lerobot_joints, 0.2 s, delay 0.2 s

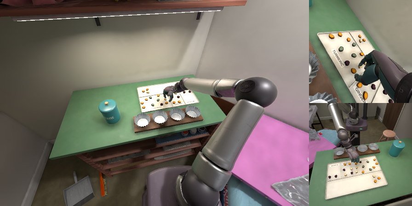R joints 40 50 49 90 -18 25 -36, 629 21 61, 0 0 -100, 78 62 0, 17, tips 15 24 124, 15 69 125, 6 43 75, -10 40 66, -21 39 60. Torso joints 647. Base. Camera 22 149 691, 67 -3 -74, -5 -100 0
{"j1.pos": 39.6, "j2.pos": 50.0, "j3.pos": 48.7, "j4.pos": 90.4, "j5.pos": -17.7, "j6.pos": 25.3, "j7.pos": -35.9, "grip.pos": 18, "thumb_x.pos": 15.1, "thumb_y.pos": 24.1, "thumb_z.pos": 124.1, "index_x.pos": 15.5, "index_y.pos": 69.2, "index_z.pos": 125.0, "middle_x.pos": 6.1, "middle_y.pos": 43.4, "middle_z.pos": 74.6, "ring_x.pos": -9.7, "ring_y.pos": 40.4, "ring_z.pos": 66.3, "little_x.pos": -21.4, "little_y.pos": 38.9, "little_z.pos": 60.1, "t1.pos": 647.0, "forward.pos": 0.0, "left.pos": 0.0, "turn_left.pos": 0.0}

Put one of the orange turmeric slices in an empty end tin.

{"j1.pos": 39.0, "j2.pos": 51.1, "j3.pos": 48.0, "j4.pos": 90.2, "j5.pos": -18.1, "j6.pos": 24.4, "j7.pos": -36.1, "grip.pos": 18, "thumb_x.pos": 15.2, "thumb_y.pos": 23.8, "thumb_z.pos": 124.2, "index_x.pos": 15.3, "index_y.pos": 69.3, "index_z.pos": 125.0, "middle_x.pos": 6.0, "middle_y.pos": 44.2, "middle_z.pos": 74.3, "ring_x.pos": -9.8, "ring_y.pos": 40.8, "ring_z.pos": 65.9, "little_x.pos": -21.2, "little_y.pos": 38.9, "little_z.pos": 60.2, "t1.pos": 647.0, "forward.pos": 0.1, "left.pos": 0.0, "turn_left.pos": 0.0}
